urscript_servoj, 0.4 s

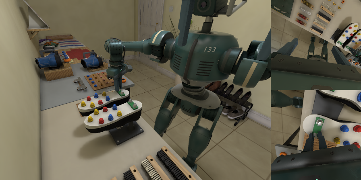R joints 77 70 -68 130 -87 100 -44, 341 -271 174, 0 0 -100, 97 23 0, 16. L joints 148 15 -131 60 -34 105 -148, 470 152 481, 0 0 -100, 0 -100 0, 110. Torso joints 371. Base. Camera 728 203 527, -63 -58 -52, -68 74 1
servoj([1.3424, 1.2226, -1.1800, 2.2605, -1.5170, 1.7510, -0.7720]) # right
rq_move(219) # right
servoj([2.5872, 0.2547, -2.2844, 1.0489, -0.5899, 1.8251, -2.5884]) # left
rq_move(0) # left
set_torso([0.371])
set_base([0.000, 0.000, 0.0000])

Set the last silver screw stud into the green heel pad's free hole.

servoj([1.4126, 1.2200, -1.2374, 2.2535, -1.4924, 1.7464, 0.1003]) # right
rq_move(255) # right
servoj([2.5826, 0.2397, -2.2819, 1.0057, -0.5879, 1.8526, -2.6011]) # left
set_torso([0.363])
set_base([0.000, 0.000, 0.0001])
